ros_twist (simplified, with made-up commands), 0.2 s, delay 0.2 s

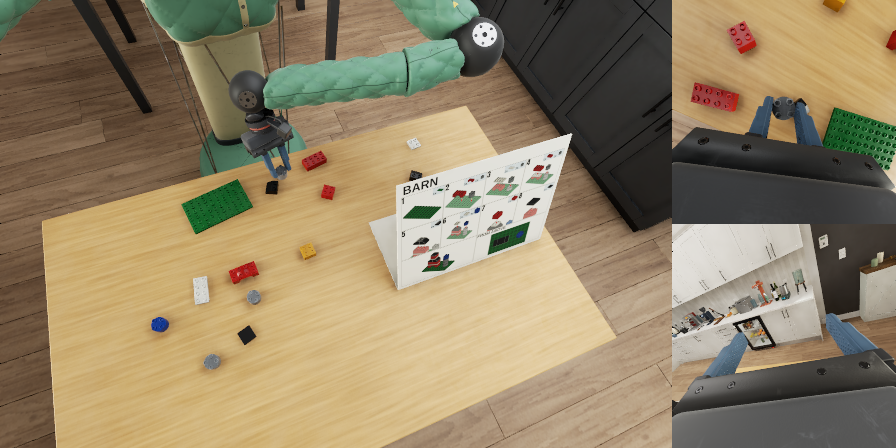R 689 -381 677, 99 15 -7, 14 -98 -14, 110. L 541 -1 69, 45 10 -89, 22 -98 0, 30. Camera 1038 -111 857, -35 21 -91, 39 92 6

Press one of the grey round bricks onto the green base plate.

right_twist: {linear: {x: 0.000, y: 0.000, z: 0.000}, angular: {x: 0.00, y: 0.00, z: 0.00}}
right_gripper: {position: 0.110}
left_twist: {linear: {x: 0.000, y: -0.211, z: -0.020}, angular: {x: -0.02, y: 0.02, z: -0.59}}
left_gripper: {position: 0.019}
